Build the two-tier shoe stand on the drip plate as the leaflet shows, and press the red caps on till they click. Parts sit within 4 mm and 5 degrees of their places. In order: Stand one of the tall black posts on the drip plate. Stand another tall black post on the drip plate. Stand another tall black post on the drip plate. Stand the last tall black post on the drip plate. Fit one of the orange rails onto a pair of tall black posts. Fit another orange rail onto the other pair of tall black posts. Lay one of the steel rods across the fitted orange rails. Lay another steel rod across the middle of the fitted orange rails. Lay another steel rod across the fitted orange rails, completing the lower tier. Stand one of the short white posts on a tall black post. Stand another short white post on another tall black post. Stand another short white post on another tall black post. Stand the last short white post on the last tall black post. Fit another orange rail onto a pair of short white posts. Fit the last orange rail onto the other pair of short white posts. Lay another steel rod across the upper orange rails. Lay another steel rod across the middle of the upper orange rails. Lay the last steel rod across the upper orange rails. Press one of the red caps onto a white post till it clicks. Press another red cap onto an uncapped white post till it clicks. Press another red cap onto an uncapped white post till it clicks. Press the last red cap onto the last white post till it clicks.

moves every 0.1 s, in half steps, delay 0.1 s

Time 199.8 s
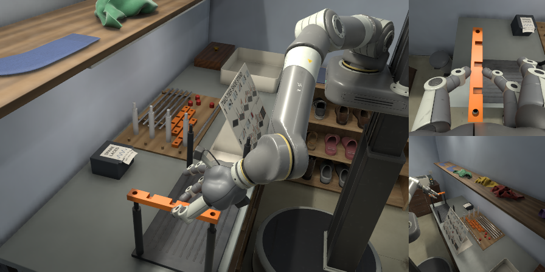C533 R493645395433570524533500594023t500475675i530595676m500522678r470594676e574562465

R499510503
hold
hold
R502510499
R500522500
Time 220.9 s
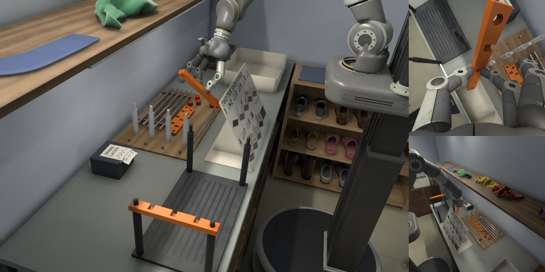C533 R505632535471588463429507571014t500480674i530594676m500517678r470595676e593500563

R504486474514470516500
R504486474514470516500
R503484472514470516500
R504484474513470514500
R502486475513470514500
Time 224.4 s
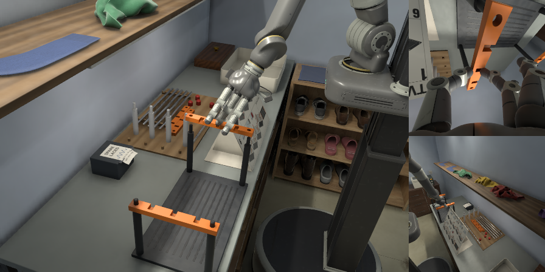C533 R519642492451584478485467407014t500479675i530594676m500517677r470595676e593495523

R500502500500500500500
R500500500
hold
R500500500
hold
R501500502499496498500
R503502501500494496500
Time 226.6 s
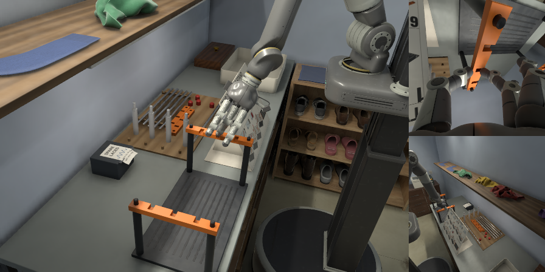C533 R519653492453585476487467406014t500480675i530594676m500517677r470595676e584502523

hold
Rt500504499m500490496
R503500501t500501500m500499500
Rt500498500m500502500
R503496501t500497500m500503500
R506486504t500495500m500504499
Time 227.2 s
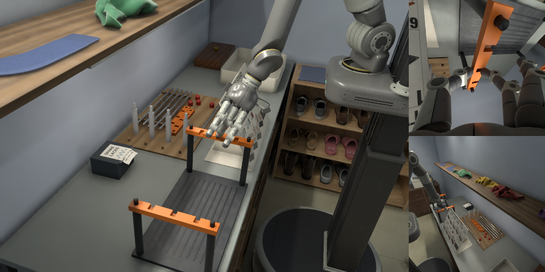C533 R519653492453585476487467406016t500479675i530594676m500519678r470595676e584501523

R514476507t500493500i500509496m500508500r500509496
R520464511t500493500i500517491r500518490
R521454513t500495501i500517491m500506501r500519489
R515444515i500516489r500516489
R506436513501500497500i500515489r500513490
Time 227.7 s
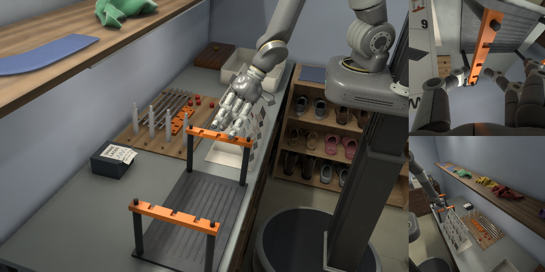C533 R524644494453585476487467406032t500471675i530610668m500527678r470612667e596494528

R497442512t500499500i500512491r500510492
R489454516
R488462516i500502498
R486462517i500502498r500502499
R485464520
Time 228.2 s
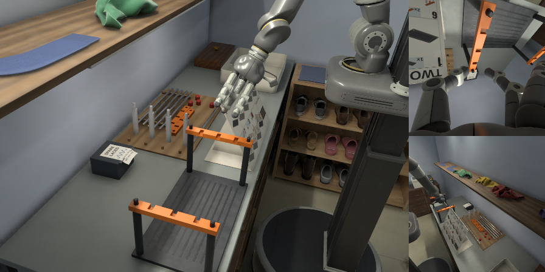C533 R522630498454586477487468406034t500470676i530622659m500528678r470624658e606489538

R484470524
R483472527
R481478532r500501499e511500535
R479486542498500501500i500503497
R483496540
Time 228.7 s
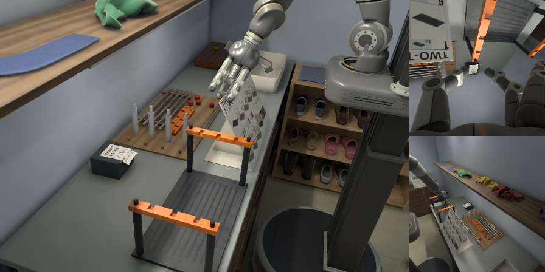C533 R518622506454586477487468406034t500470676i530622659m500528678r470624658e610489549

R487502534
R493502518
R499500507
R501500502501500502500
R500500500
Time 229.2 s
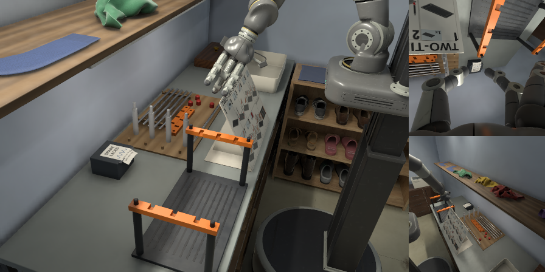C533 R515622512454586476487467406034t500470676i530622659m500528678r470623658e609490554

hold
hold
Rt500496502m500504501
Rt500480506m500520505
Rt500462506m500542505
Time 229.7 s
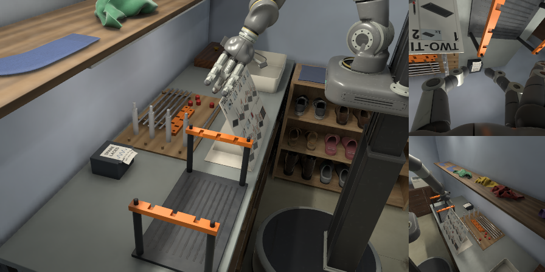C533 R515622512454585477487467406038t500468677i530622659m500530679r470623658e609490553

Rt500449500m500554499
Rt500454496m500544495
Rt500470494
Rt500483495
Rt500493497
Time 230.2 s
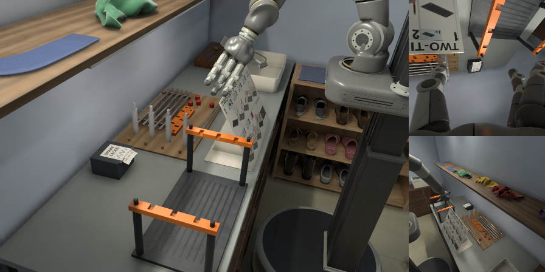C533 R515622512454585477487467406152t500412678i530622659m500589679r470623658e609490553

Rt500497498i500503498m500500499
R495502509502498499500t500507499m500491500
R485506520504496498500t500511500m500489500
R473512534506492499500t500511499m500489499
R465516546508488499500t500509499m500490499
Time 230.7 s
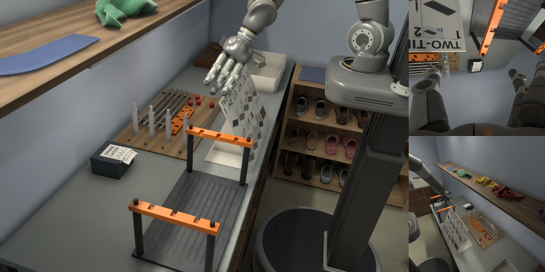C533 R513623515455586477489469405140t500417677i530624657m500580679r470623658e606492556

R463516551510486498500t500507499m500489499
R462516554513486499500t500506500m500488500
R462518552513486499500t500506500m500487500
R462518552510484498500t500507500m500487500
R462520554510484498500t500508499m500487500
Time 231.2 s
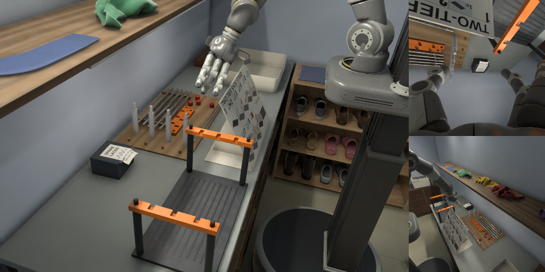C533 R503628529459589480502479402112t500427676i530625657m500563678r470623658e598499567

R465520555513484499500t500508499m500487500
R468520551513484499500t500509500m500487497
R470522550513484499500t500509500m500488492
R475526552512482497500t500510500m500487485
R480528550512482497500t500510500m500488485
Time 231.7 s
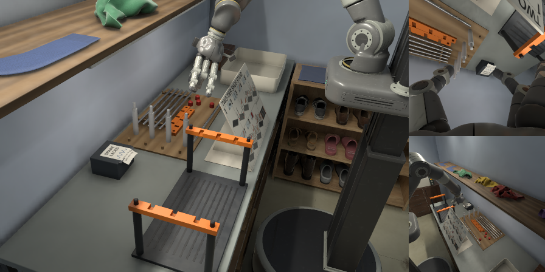C533 R494634544464592484518490402080t500439676i530625657m500542673r470623658e591508576

R487528545513482499500t500510500m500489490
R494528540513480499500t500510498m500490496
R500528539513480499500t500512491m500489499
R503528538513482499500t500512487m500495500
R506528534512480497500t500512484m500495500
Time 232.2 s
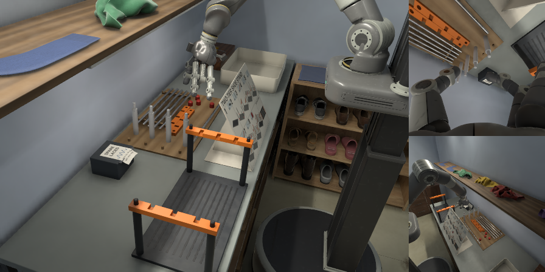C533 R491642556469594488536500407047t500455671i530625657m500525660r470623658e587514582

R509528531511480495500t500511489
R512528532511480495500t500509494
R514528531509480496500t500507498
R515526528509480496500t500506500
R517524528509480496500t500506501
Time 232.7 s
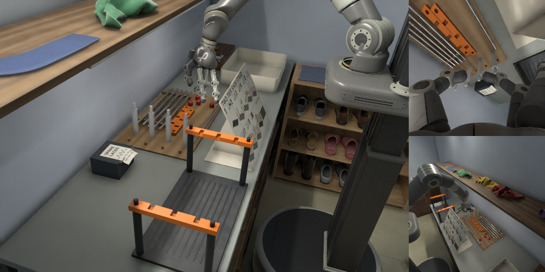C533 R495650565474596491554507416029t500470657i530625657m500522660r470623658e585519586

R517524528511480495500t500503500i500499501m500498499r500501499
R518526527508480494500t500504499i500495504m500494498r500498501
R518526527508480494500t500500499i500501500m500499500r500501499
R521526528508480494500t500503499i500498502m500495498r500501499
R520526526508478494500t500502501i500503498m500503501r500505496
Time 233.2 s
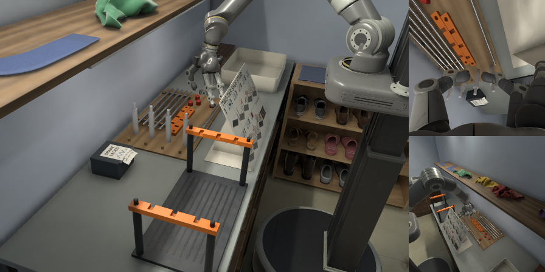C533 R500657572480598495570510429021t500474657i530623658m500519659r470620661e585523590

R520528526508478494500r500505496
R521528528508480492500
R523528527506480493500
R522532525506480493500
R524536524506480493500
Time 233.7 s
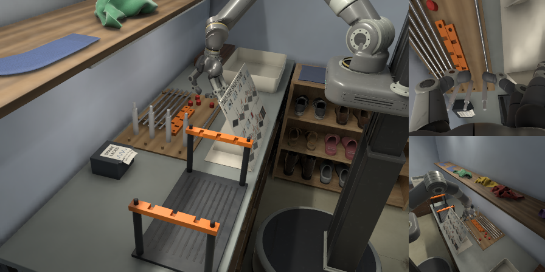C533 R506665580487599498584510446021t500476658i530625657m500521660r470623658e584527593

R522538525506478493500
R522544525506478493500
R519552524506482493500
R513558520504486494500
R508554514503490497500
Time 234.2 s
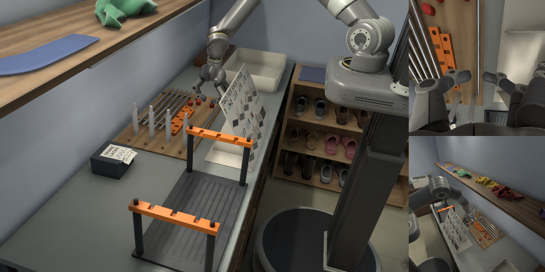C533 R512678587494600501593506464021t500476658i530625657m500521660r470623658e580536597

R505544507
R502530504502498499500
R500516500
R499508498
R500502500
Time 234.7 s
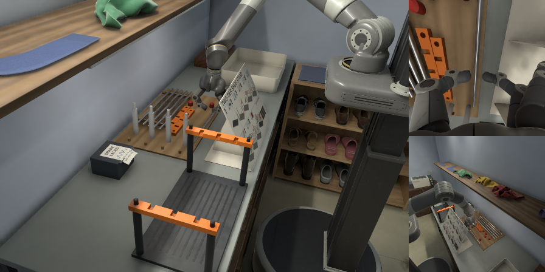C533 R512687588495600502594505467021t500476658i530625657m500521660r470623659e577541597

hold
hold
R500502500
R500514500
R498528501
R498536501498502501500
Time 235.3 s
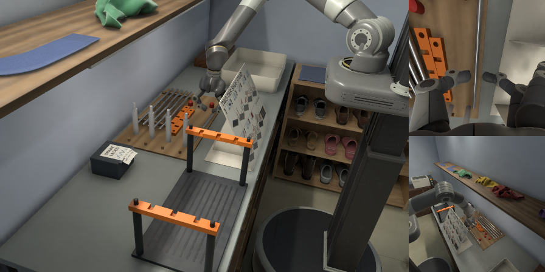C533 R512689588495600502594505467021t500476658i530625657m500521660r470623659e576543597

R500536500
R500534500
R500534500e491526504
R498526501e493522505
R500518500
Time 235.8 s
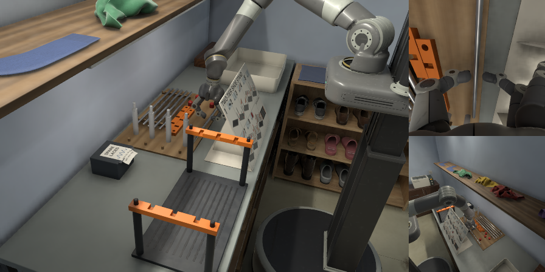C533 R512699588495600501594505467021t500476658i530625657m500521660r470623659e573550598

R500512500
R500512500
hold
R500502500
hold
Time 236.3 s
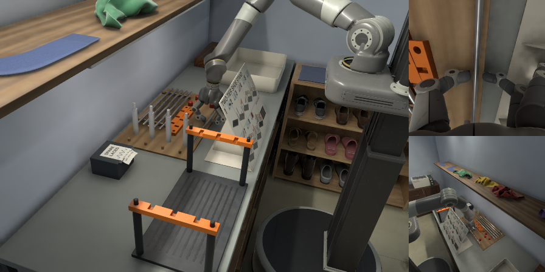C533 R512702588495600501594505466021t500476658i530625657m500521660r470623659e572552598

hold
Rt500504500m500496500
Rt500505500
Rt500505500m500495500
Rt500504500m500495500
Rt500503500m500495500
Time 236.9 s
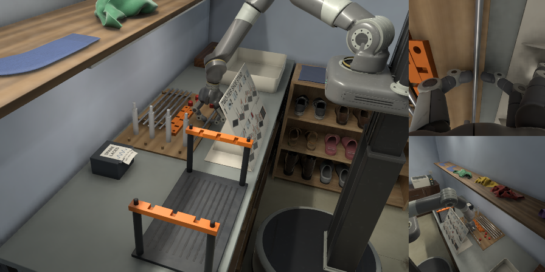C533 R512702588495600501594505466012t500481658i530625657m500516660r470623659e572552598

Rt500503500m500495500
Rt500504500m500495501
Rt500500499m500499500
Rt500501498i500498501m500497498r500500499
Rt500501498i500495504m500496497r500497502
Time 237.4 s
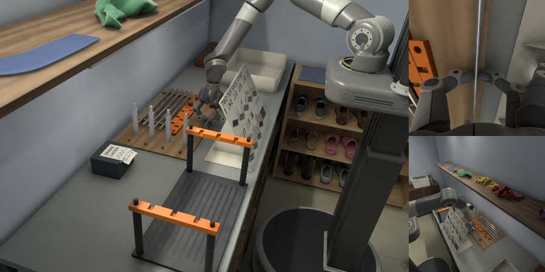C533 R512702588495600501594505466007t500483658i530624657m500513660r470623659e572552598

R500498500t500503498i500493506m500495497r500496504
R500490500t500503499i500492506r500497502
R498482501i500492506r500498502
R500476500t500503499i500492505r500497502
R500472500t500504499i500492505m500495498r500493505
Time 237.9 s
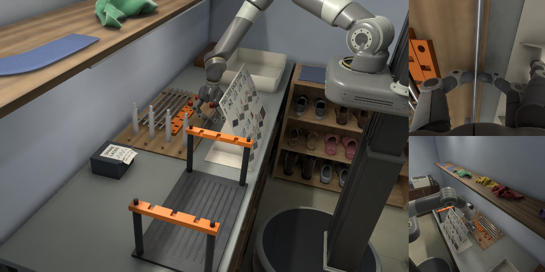C533 R512698588495600501594505467004t500484657i530613666m500511659r470616664e573550598

R500464500t500504498i500492505m500494497
R502460499t500505498i500493505m500493497r500492505
R502466499i500492504m500492496r500492505
R500478500i500492505r500492505
R500490500i500492504r500493504
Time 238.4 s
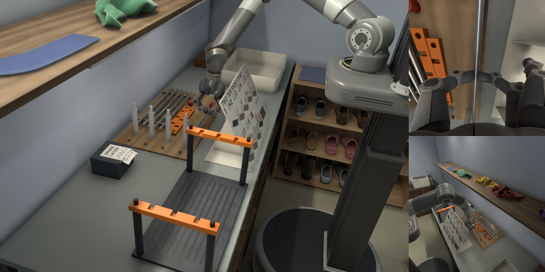C533 R512690588495600501594505467004t500484658i530601673m500512660r470605672e576543598

Ri500494503r500495503
hold
Ri500497501r500497501
R500498500
R500488489499498503500
R498474477499494503500r500497501
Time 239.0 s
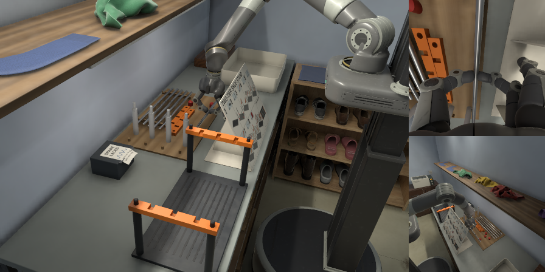C533 R512688587494600501594506467004t500484658i530595676m500512660r470598675e577542598

R495458463498490505500
R488444448496488506500
R478434440497488508500
R469430435496488511500
R461432432496490511500
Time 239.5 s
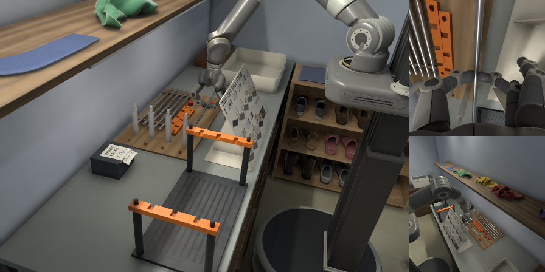C533 R507673573487599498597512477004t500484658i530594676m500512660r470596676e580531593

R458434433498492510500
R452436431498494510500
R449440429498496510500e493480470
R449444429500498509500e489482465
R450446426502500510500e485480456
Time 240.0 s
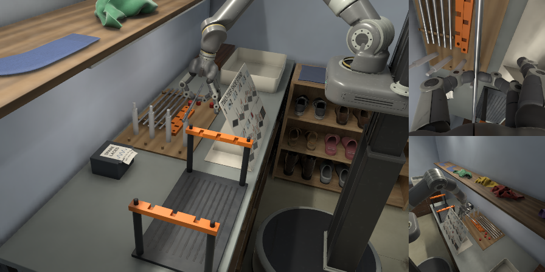C533 R494656554479598496596520481004t500484658i530594676m500512660r470596676e578523584

R450448421500502511500e483478451
R454452420500502511500e481478447
R457452418503502512500e483478442
R462454414503502512500
R466452412502504510500
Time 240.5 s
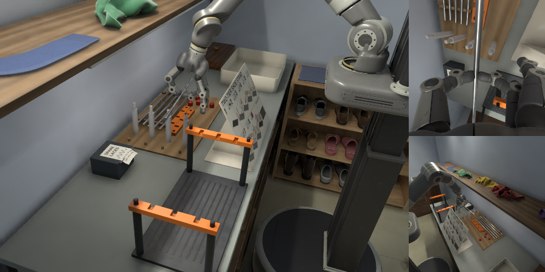C533 R481642531468595498593531480004t500484658i530594676m500512660r470596676e574518569

R472454412501504508500
R480460406503504507500
R488466403503504507500
R499476398504504509500
R507486396507506510500
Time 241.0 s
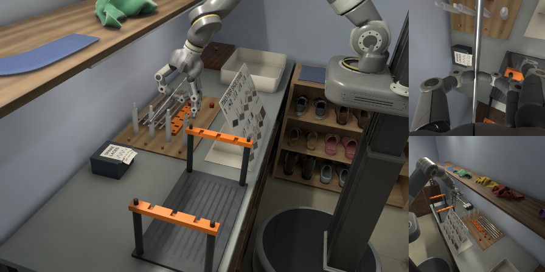C533 R476632505462592502590538477004t500484658i530594676m500511660r470596676e571513550

R517496394506506508500
R519500393506506508500e491502425
R520504397507506510500
R523510398506504508500
R527516397506504508500
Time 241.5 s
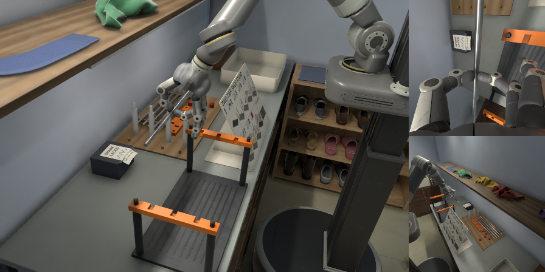C533 R481633477455589510585546475004t500484658i530594676m500512660r470596676e569514528

R526522399506506508500
R525530404506506508500
R523538413506504508500
R520544432505502507500
R515546454502502505500e485540456
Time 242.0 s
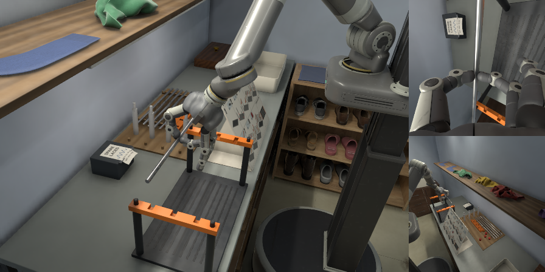C533 R488642452449584517580554474004t500484658i530594676m500512660r470596676e566523506

R507542475e484534474
R502534490
R501520497500500500500
R502510499
hold
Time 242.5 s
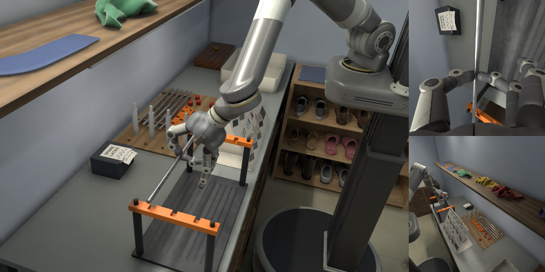C533 R489650449448584518579555473004t500484658i530594676m500512660r470596676e564529502

R501502502
hold
hold
R502508505502500499500
R507518510505500496500
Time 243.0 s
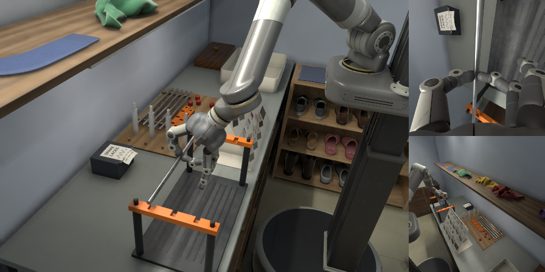C533 R489651449448584518579555473004t500484658i530594676m500512660r470596676e563529502

R506522508
R501518502
R498510495
R498504490
R499504492498500501500
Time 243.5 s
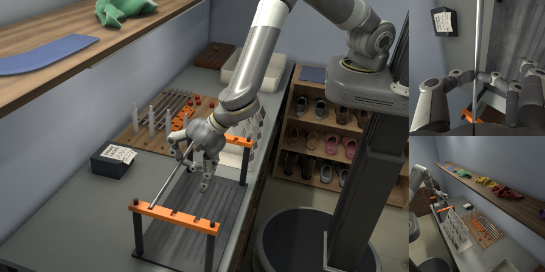C533 R489655449450584519580554474004t500484658i530594676m500512660r470596676e562532500

R499506498
R500508504496500502500
R502510504
hold
R501502502498500501500
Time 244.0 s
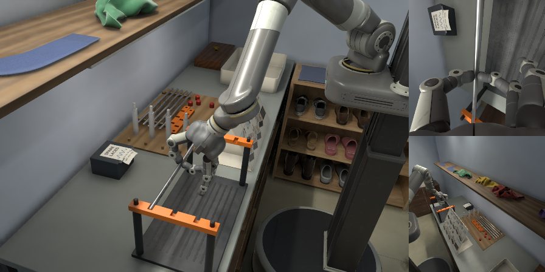C533 R489657449449584518580554473004t500484658i530594676m500511660r470596676e562533500

hold
hold
Rt500504498r500499500
R502500499t500502499m500496498
Rt500499500m500501500r500501500
R502498499t500498500m500502500r500501500
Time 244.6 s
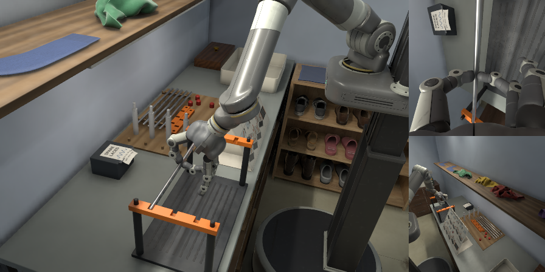C533 R489657449449584517580554473004t500484658i530594676m500511660r470594676e562532501

R502496499t500497500m500503500
R507488497t500496500m500505500
R514478496t500493500i500513494m500509500r500512494
R519470494t500495500i500517491r500518489
R519466494i500517490r500522486
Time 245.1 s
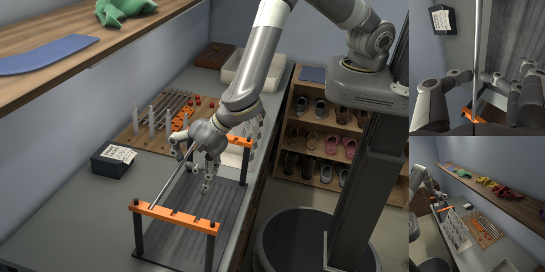C533 R491653448449584517580554473016t500479658i530601673m500518660r470601673e564529501

R515474495i500516489r500516489
R509484496i500514490r500511492
R504494498i500511492r500506495
Rr500504496
Ri500502498
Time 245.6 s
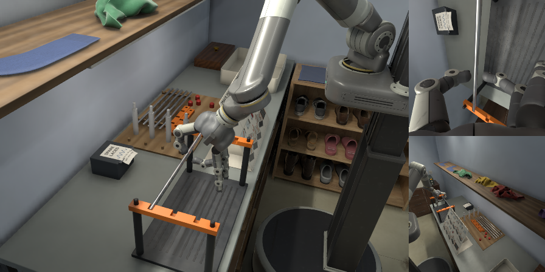C533 R494648447449584517580554473022t500476658i530623658m500522660r470622659e566526501

hold
hold
Rt500492508i500498502m500508508r500496504
Rt500474518i500489509m500529519r500485512
Rt500449520i500476515m500547519r500474517
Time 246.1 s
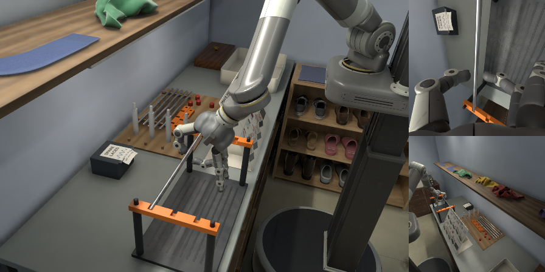C533 R494649447449584517580554473039t500469666i530619662m500531669r470620661e566526501

Rt500443512i500477514m500554510r500471517
Rt500459503i500484509r500479511
Rt500473496
Ri500502498m500511498
Ri500505497
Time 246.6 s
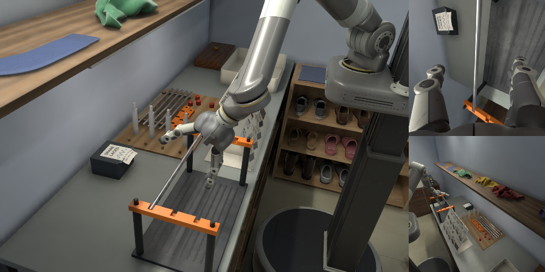C533 R494649447449584517580554473152t500410677i530589680m500586679r470591678e566526501

R501498502t500502499i500497498m500498499r500495500
R494490511498498501500t500511500i500489498m500489500r500488500
R487478525496496502500m500489500r500489500
R478466540495494502500t500510499i500495497m500490499r500489499
R472458551493492503500t500508499i500493498m500490499r500489499
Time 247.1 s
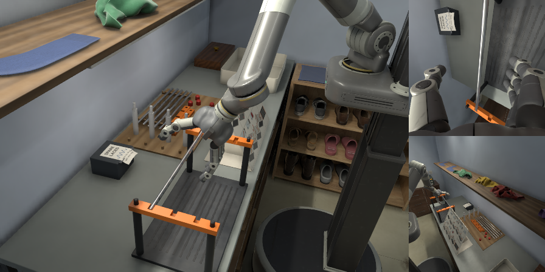C533 R491644452447584514580555474134t500419677i530578679m500577678r470578678e567522507

R468456558491492504500t500507499i500491499m500489499r500489499e510464568
R469460559490492502500t500506500i500489500m500488500r500488500
R468466562490490502500t500507500i500488500m500487500r500487500
R466472563491490504500t500508500i500488500m500487501r500487501
R464480566492492506500t500508499i500488499m500487500r500487500
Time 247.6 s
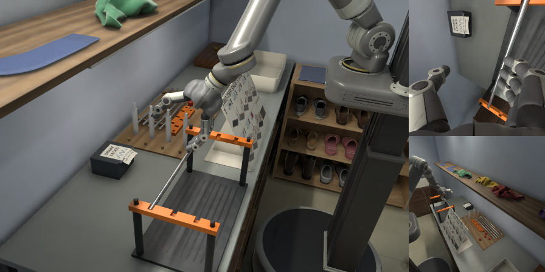C533 R483634468444583502580555476106t500429676i530562678m500558678r470559678e570513524

R463488569490492507500t500509500i500488500m500488500r500488500
R465498570489492505500t500509500i500488500m500488500r500488500
R468504571491492504500t500510500i500487500m500488500r500488500
R472512571491492504500t500511500i500488500m500488500r500488500
R477518571490494502500t500511500i500488500m500488500r500488500e494508557
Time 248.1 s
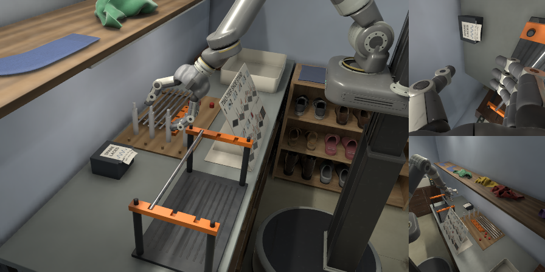C533 R473634487440580490579557477075t500442676i530544678m500541678r470541678e572511538

R482522573490494502500t500511500i500488500m500488500r500488500
R489524575491496500500t500511500i500488500m500488500r500488500
R497526573490496498500t500512500i500488500m500488500r500488500
R501524572490498498500t500512500i500488500m500488500r500488500
R503522575491498495500t500512500i500488500m500495500r500495500
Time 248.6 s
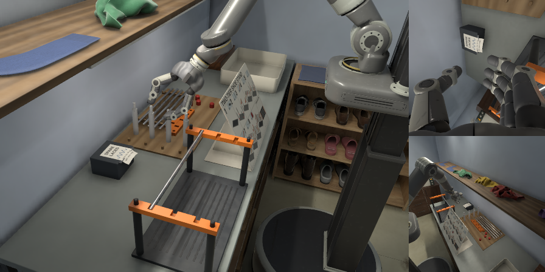C533 R471641507441579481580554475042t500458676i530527678m500523678r470523678e571515555

R503520577492500492500t500513500i500495500m500495500r500495500
R504520575494500492500t500513500i500495500m500497500r500496500
R504518573494500492500t500513500i500497500m500497500
R502516574493502490500i500499500m500499500r500499500
R503514575494502487500t500503498i500497499m500497499r500498499
